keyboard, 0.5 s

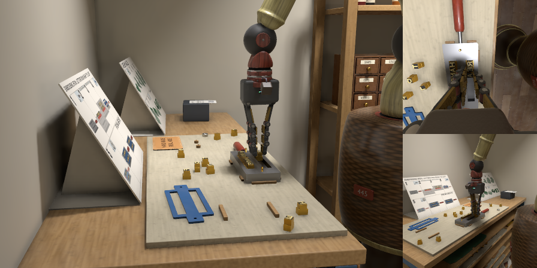R 148 292 1112, 1 100 -1, 99 0 12, 15. Base. Camera 1197, 0 22 97, 100 1 0

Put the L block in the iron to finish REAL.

> r1 z12
